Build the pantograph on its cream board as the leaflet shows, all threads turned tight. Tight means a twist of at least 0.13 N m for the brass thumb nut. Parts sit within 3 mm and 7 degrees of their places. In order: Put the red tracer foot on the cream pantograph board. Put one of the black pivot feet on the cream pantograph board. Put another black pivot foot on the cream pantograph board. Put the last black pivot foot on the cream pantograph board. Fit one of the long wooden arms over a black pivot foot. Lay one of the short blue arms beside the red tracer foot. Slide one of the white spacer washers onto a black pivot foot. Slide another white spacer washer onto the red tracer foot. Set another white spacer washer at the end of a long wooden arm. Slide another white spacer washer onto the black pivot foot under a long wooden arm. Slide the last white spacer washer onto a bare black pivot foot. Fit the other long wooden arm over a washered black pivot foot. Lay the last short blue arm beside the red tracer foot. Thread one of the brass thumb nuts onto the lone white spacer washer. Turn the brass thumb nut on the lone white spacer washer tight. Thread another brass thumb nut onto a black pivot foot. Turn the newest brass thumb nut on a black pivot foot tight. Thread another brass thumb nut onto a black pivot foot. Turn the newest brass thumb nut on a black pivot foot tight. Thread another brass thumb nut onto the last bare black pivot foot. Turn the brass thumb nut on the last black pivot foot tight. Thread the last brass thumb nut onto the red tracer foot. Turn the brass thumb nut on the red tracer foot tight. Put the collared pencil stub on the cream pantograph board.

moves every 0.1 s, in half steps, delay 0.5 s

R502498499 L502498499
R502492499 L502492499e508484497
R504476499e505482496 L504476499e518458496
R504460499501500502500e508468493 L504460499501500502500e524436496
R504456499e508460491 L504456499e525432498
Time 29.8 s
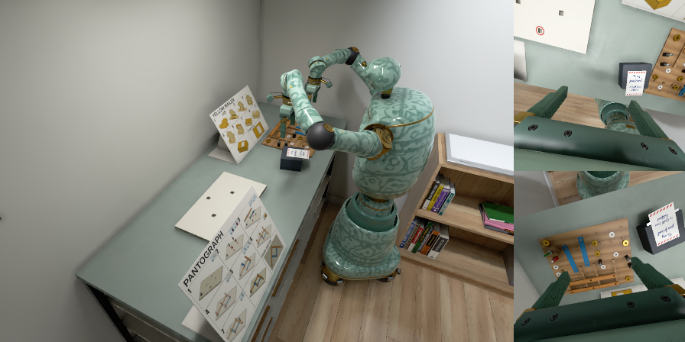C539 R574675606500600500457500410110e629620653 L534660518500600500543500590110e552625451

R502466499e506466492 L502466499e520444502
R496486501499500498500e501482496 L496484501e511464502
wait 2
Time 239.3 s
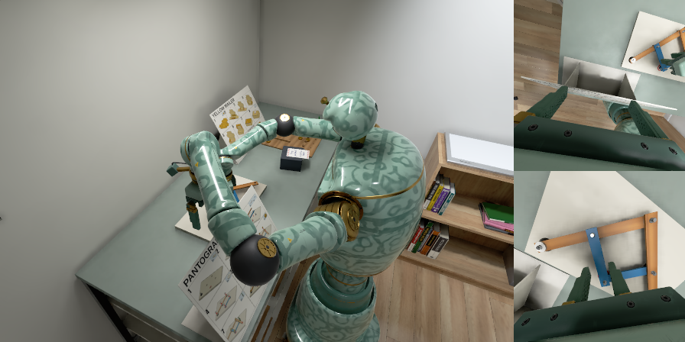C539 R467714462500600501467499594033e527642500 L466651389500600500543500590110e498615327

R568474601
R570484605
R570492607
R570498607
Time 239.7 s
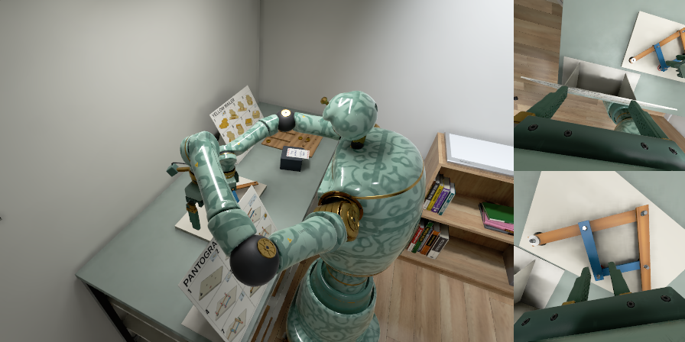C539 R473710471499600501467499594033e532637515 L466651389500600500543500590110e498615327

R570500605
R569500603
R570500607
R570500605
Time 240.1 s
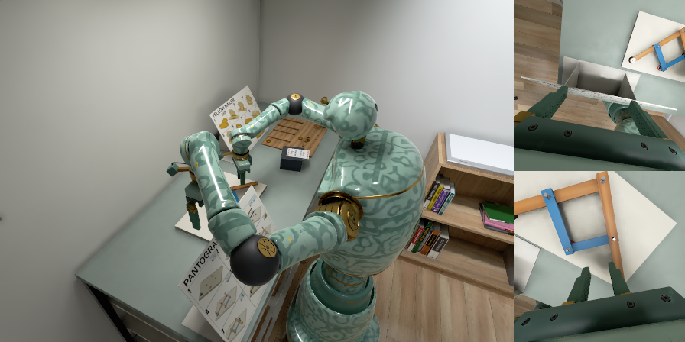C539 R487705492499600500467500594033e546632536 L466651389500600500543500590110e498615327

R570500607
R570500605
R567498604e593498530
R568500606e588500523
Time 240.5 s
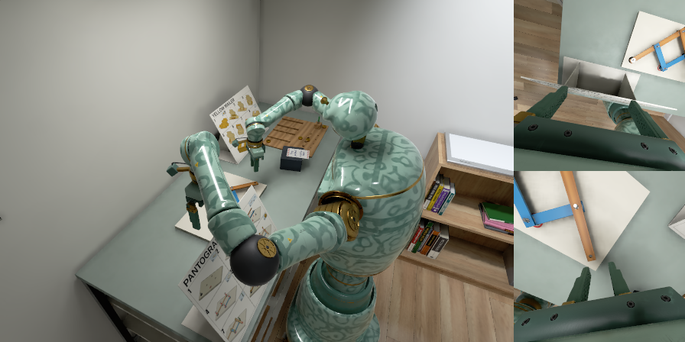C539 R501705514499600500467500594033e564631551 L466651389500600500543500590110e498615327

R568500606
R570500605
R568498608502498499500
R570498605
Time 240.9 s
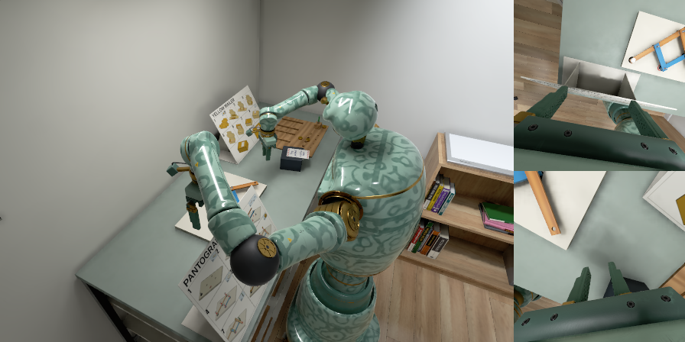C539 R515705536500600500467500594033e584631559 L466651389500600500543500590110e498615327

R568498606
R568500608
R570500607
R568502606
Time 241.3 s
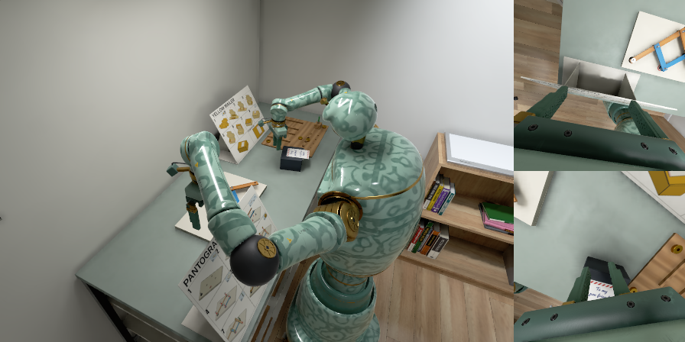C539 R529705558500600500467500594033e602634562 L466651389500600500543500590110e498615327

R568508606
R568526606
R567548604
R559568592
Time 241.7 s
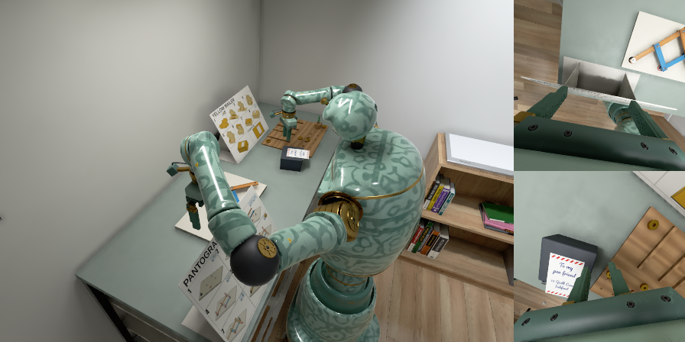C539 R544705580500600500466500594033e614638562 L466651389500600500543500590110e498615327

R546576573
R531564549
R515540525502500499500
R503518509
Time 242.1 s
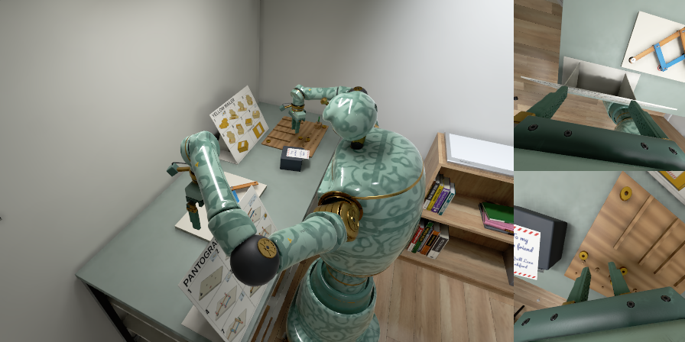C539 R558709602500600500466500594033e617641562 L466651389500600500543500590110e498615327

hold
R500500500
hold
hold
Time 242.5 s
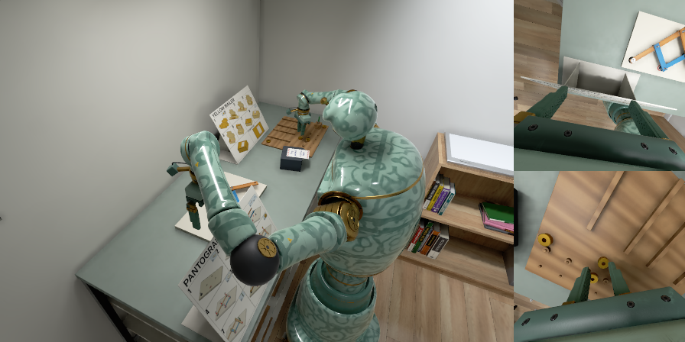C539 R567723614501600500466500594033e611644563 L466651389500600500543500590110e498615327

R500504500
R500512500
R501524502
R501530502
R500526500
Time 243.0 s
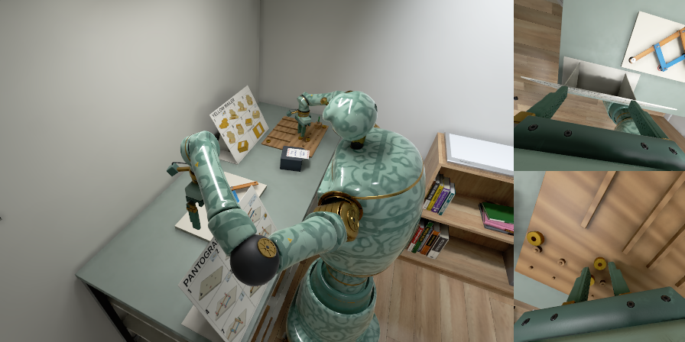C539 R567724615501600501466499594033e611645563 L466651389500600500543500590110e498615327

R502516499
R502508499
hold
hold
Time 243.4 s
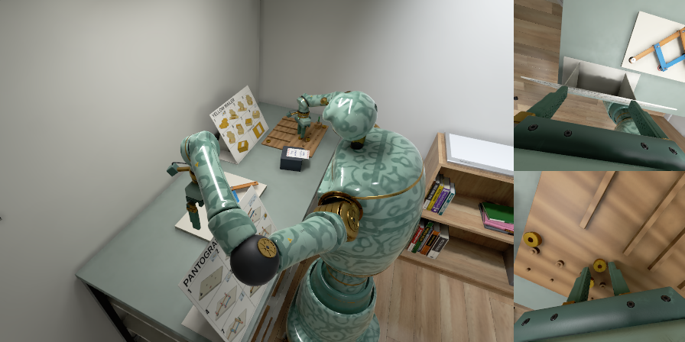C539 R567728615501600501466500594033e609646563 L466651389500600500543500590110e498615327

R500498500500500500467
hold
hold
hold
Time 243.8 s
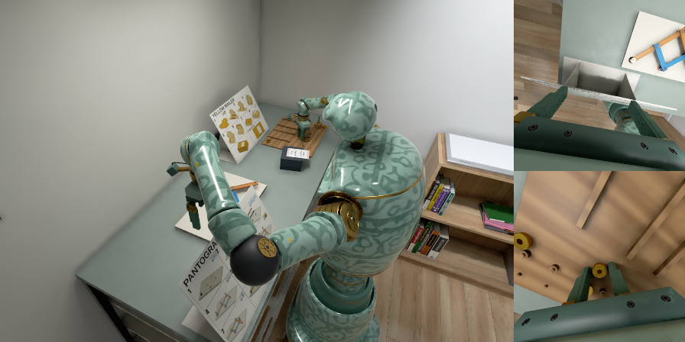C539 R567731615501600501466500594033e608647563 L466651389500600500543500590110e498615327

hold
hold
R498482494
R491462486500498500500
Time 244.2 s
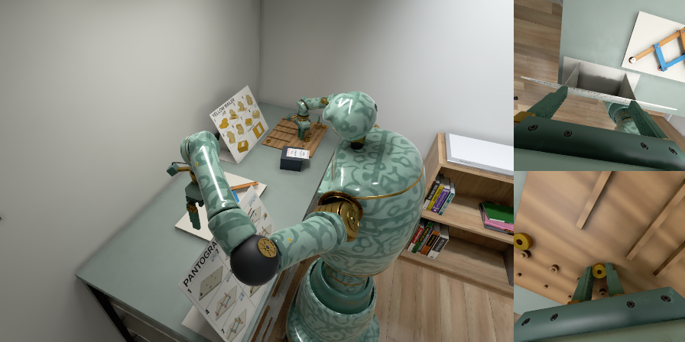C539 R567731615501600501466500594022e608647563 L466651389500600500543500590110e498615327

R478434465500494500500
R464412445500490500500
R455402429500488500500
R450404420498486501500
R444404416497484499500
R444404416497484499500
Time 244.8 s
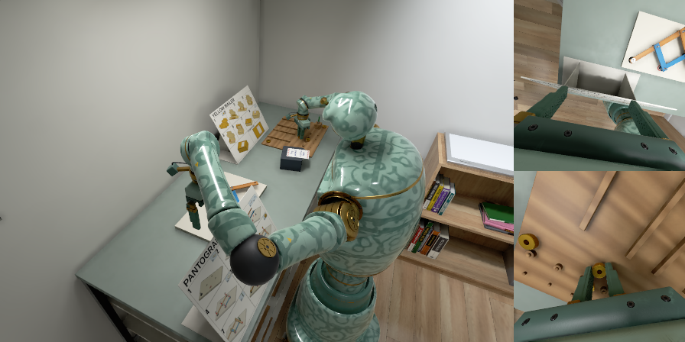C539 R565726614501600501465499594022e612644563 L466651389500600500543500590110e498615327

R443404414499484498500
R446406415498486501500
R444404416498486501500
R443404414497484499500
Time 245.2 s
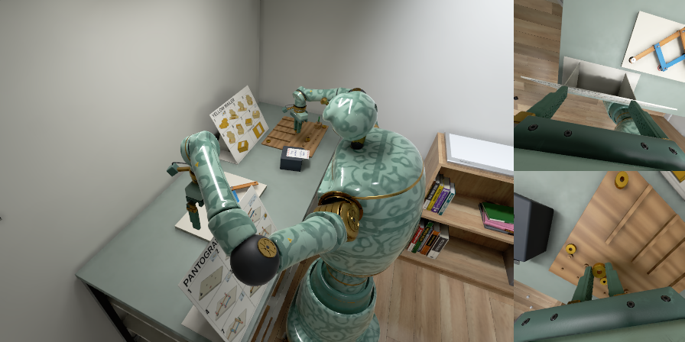C539 R555707599500600502456499590022e617640562 L466651389500600500543500590110e498615327

R443402414499484498500
R443406414500484500500
R442412410498484501500
R439426407498484501500e436444480
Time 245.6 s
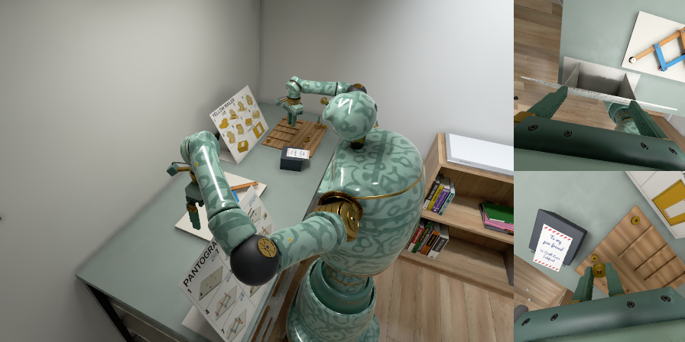C539 R544687582500600501447499585022e613633562 L466651389500600500543500590110e498615327

R435452402500482500500e431452477
R431472397500482500500
R434490398498482501500
R439498409498484501500
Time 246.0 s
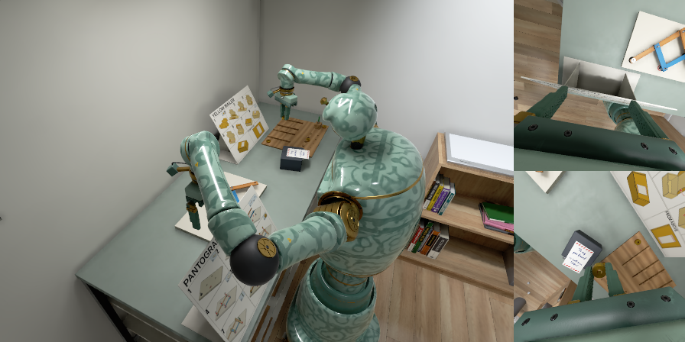C539 R531667564500600502438499578022e601622560 L466651389500600500543500590110e498615327

R453502431498488501500
R471502457498492501500
R487500481
hold
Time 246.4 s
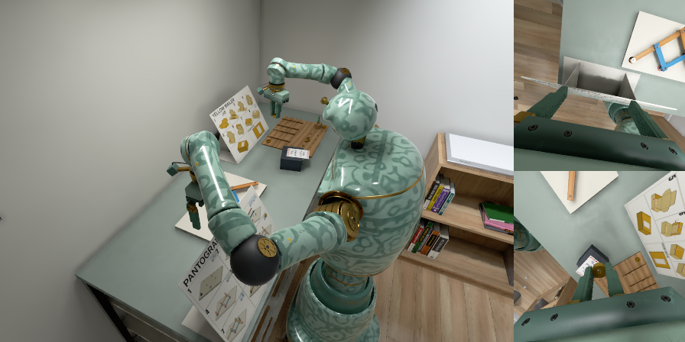C539 R517658543501600502429499570022e586614555 L466651389500600500543500590110e498615327

hold
hold
hold
Re506482494
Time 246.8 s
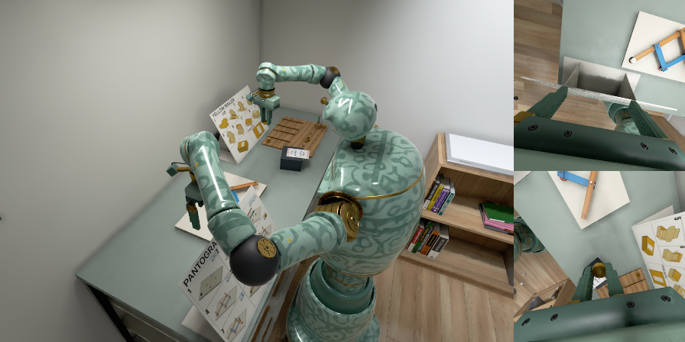C539 R509658530501600501423500564022e577613551 L466651389500600500543500590110e498615327

Re509462484
Re511452477
R501498497e511454475
Re510454473
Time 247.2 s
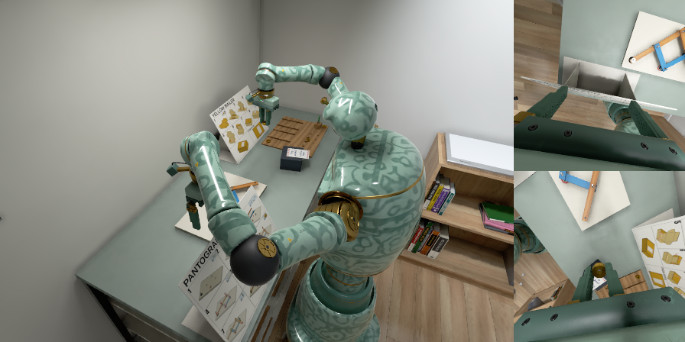C539 R508658530500600501423500564022e577613551 L466651389500600500543500590110e498615327

Re507454470
Re505458471
hold
hold
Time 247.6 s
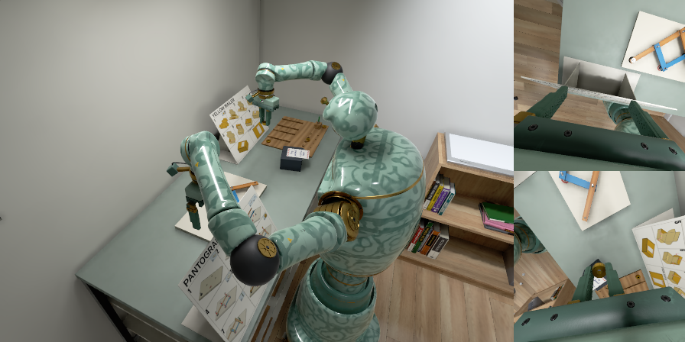C539 R509658530501600501423500564022e579604547 L466651389500600500543500590110e498615327

hold
hold
hold
B500503500
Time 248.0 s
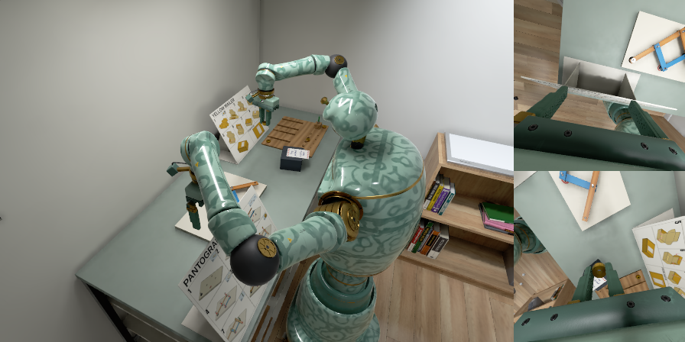C539 R509658530500600501423500564022e580597542 L466651389500600500543500590110e498615327

B500512500
B500524500
B500536501
B499545501
R499498496 B499549501
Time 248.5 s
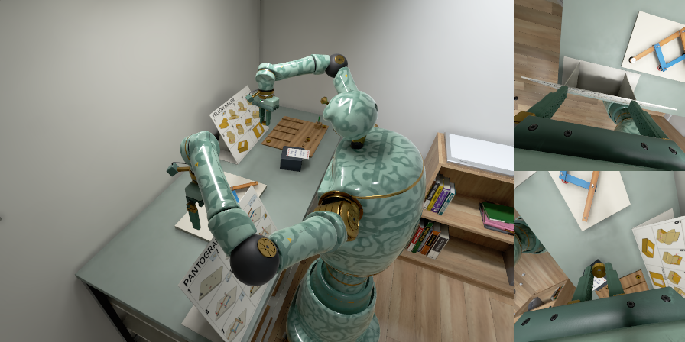C539 R509658530500600501423500564022e580597542 L466651389500600500543500590110e498615327

B499549500
B500545500
B500538500
B500526500
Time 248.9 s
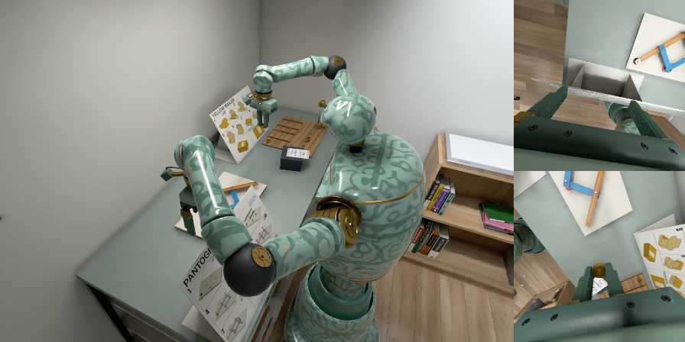C539 R504658520500600500423500564022e574597530 L461651379500600500543500590110e492615314

B500513500
hold
hold
hold
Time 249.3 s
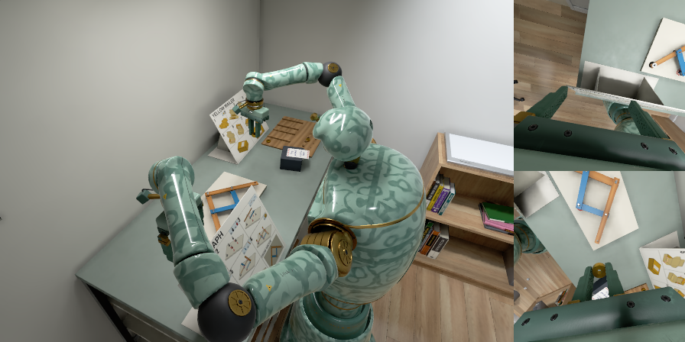C539 R495658501500600501423500564022e566597512 L453651360500600500543500590110e484615297

hold
hold
hold
hold
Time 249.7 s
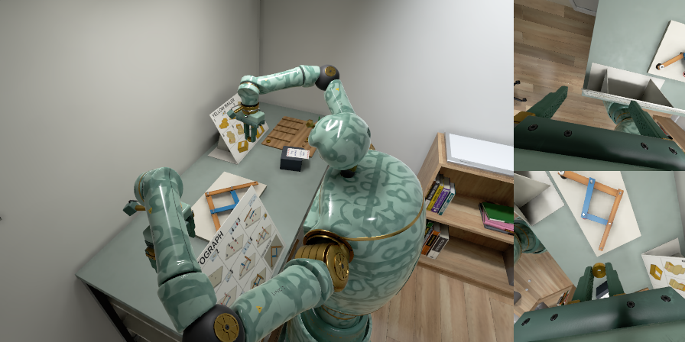C539 R493658497500600501423500564022e564597509 L451651356500600500543500590110e483615294

hold
hold
R493508485500498500500e489510504
R482522470500494500500e474520505
